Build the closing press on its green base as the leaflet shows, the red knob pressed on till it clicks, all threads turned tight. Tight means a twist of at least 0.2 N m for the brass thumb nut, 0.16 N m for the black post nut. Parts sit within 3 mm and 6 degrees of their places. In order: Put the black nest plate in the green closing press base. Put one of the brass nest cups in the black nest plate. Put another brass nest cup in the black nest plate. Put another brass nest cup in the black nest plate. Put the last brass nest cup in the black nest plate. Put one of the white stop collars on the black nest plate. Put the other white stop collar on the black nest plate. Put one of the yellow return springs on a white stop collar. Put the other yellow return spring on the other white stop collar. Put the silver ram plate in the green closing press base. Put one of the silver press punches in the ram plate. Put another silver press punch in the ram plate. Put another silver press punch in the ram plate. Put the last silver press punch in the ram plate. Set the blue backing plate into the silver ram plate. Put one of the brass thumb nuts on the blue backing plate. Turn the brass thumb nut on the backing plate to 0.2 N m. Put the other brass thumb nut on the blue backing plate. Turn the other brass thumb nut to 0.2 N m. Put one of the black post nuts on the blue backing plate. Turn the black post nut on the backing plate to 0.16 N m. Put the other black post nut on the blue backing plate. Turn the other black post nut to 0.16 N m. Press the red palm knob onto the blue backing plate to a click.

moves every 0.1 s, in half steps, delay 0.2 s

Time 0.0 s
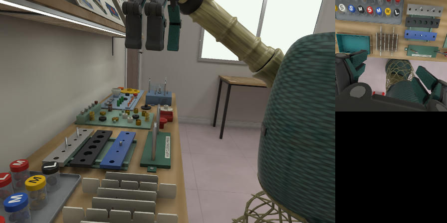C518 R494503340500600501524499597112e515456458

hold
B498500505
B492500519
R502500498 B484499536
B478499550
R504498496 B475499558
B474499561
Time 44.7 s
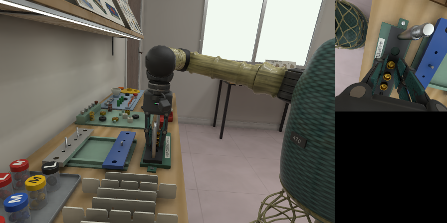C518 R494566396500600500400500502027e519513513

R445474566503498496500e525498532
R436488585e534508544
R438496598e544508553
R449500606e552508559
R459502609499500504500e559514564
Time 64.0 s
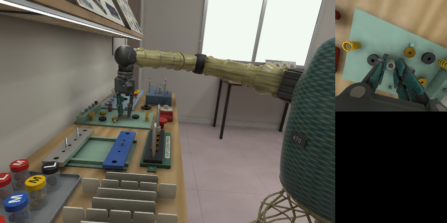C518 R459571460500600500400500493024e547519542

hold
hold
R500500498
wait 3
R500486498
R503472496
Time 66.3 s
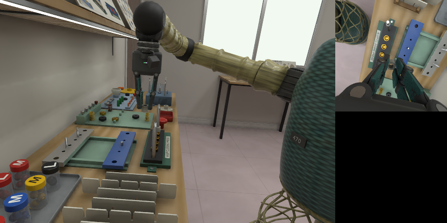C518 R489539391500600501400500500018e518499506

R521508441e477494454
R513514468e488502476
R506512489e495506493
R500504498
hold
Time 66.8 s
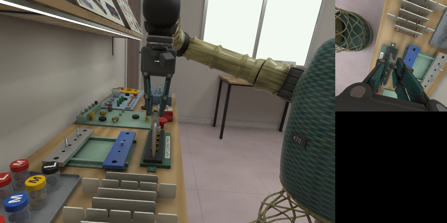C518 R495540377500600501400500501018e512497495

hold
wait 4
R500504500
R502508500
R502510498
R502510498
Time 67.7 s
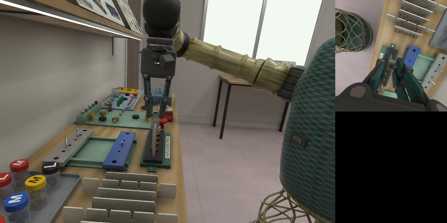C518 R495541377500600500400500501018e512497495

R502510500
R500512500
R500512500
R500512500
R500510500
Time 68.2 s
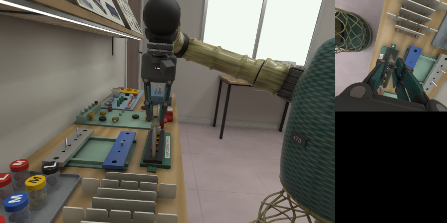C518 R495544377500600500400500501018e512498495

R500510500
Re498510500
R502502498
hold
R500500500
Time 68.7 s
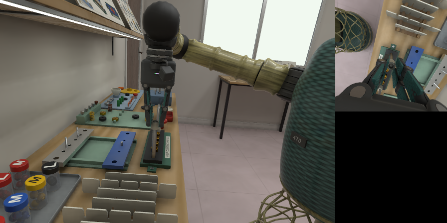C518 R495546377500600500400500501018e511500495

hold
hold
R500512500
R500530498
R500554498e494530501
R500572500e493540503
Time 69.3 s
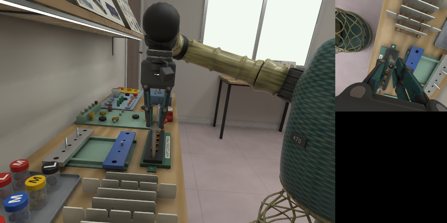C518 R495549377500600500400500501018e511501495

R500576500e494540501
R500564500e496532501
R502540500e498520502
R502518500
R500506498
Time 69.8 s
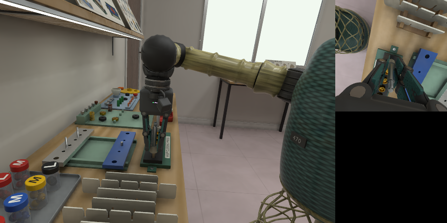C518 R495566377500600500400500501018e510510496

R500502498500502500511
hold
hold
hold
R500496500
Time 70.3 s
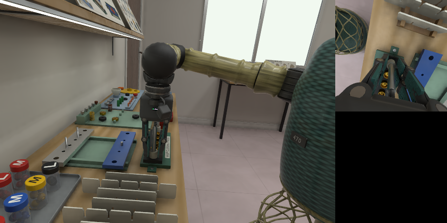C518 R495567377500600500400500502030e510510496

R500484500
R499472506
R499460530498498500500e519486531
R497454558498498500497e534490558
R482458588498500498500e547498578
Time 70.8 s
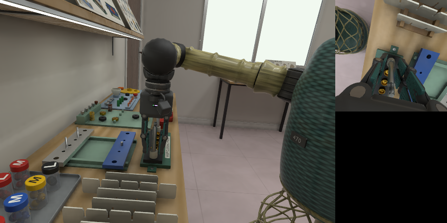C518 R495563378500600500400500502030e512508499

R465466606501500496500e554502583
R454478612503500494500e553502575
R448484613503500494500e552506569
R456492617503500496500e554514567
R469498621e562514570
